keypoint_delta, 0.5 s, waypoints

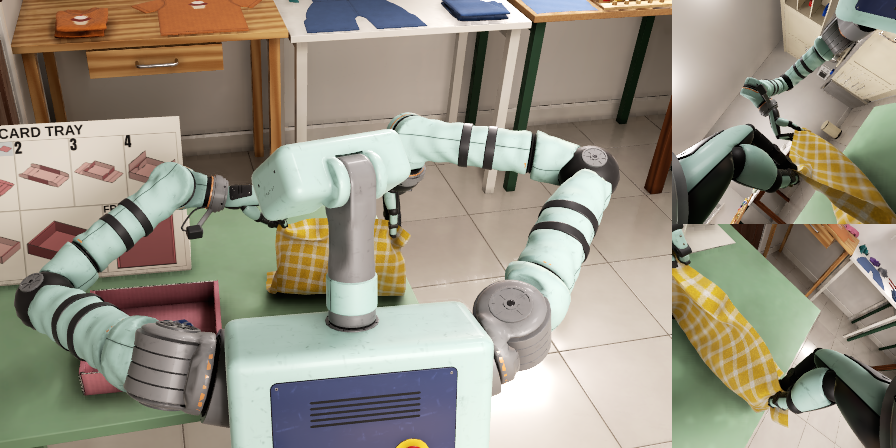R 126 821 1165, 2 91 -40, -9 40 91, 0, tips 13 33 106, 19 40 105, 2 38 105. L -75 809 1163, 59 79 15, -80 60 -3, 0, tips 12 -32 105, 16 -41 105, 2 -39 106. Base. Camera 972, 2 57 82, 100 -3 0

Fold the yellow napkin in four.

R503502476500504510500503510t501516494i498491497m502495497 L506502469491500523492504511t502484494i500508496m502505497
